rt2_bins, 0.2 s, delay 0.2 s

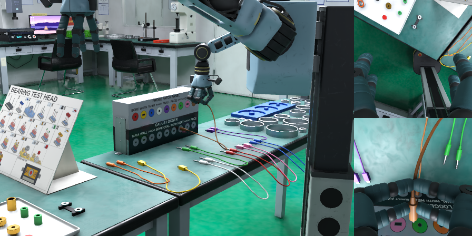R 331 -516 152, 1 0 -100, 41 91 1, 0, tips 19 -5 108, 19 7 108, -19 11 107, -19 -11 107. L 522 226 442, 0 0 -100, 0 -100 0, 112, tips 19 66 131, 19 -66 131, -19 -66 131, -19 66 131. Base. Camera 69 1250 538, 19 -95 -24, -98 -20 0

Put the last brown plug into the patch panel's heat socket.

0 133 117 116 128 128 127 254 128 128 128 128 128 128 128 128 128 128 128 128 128 128 128 128 128 128 0 128 128 128 128 128 128 128 128 128 128 128 128 128 128 128
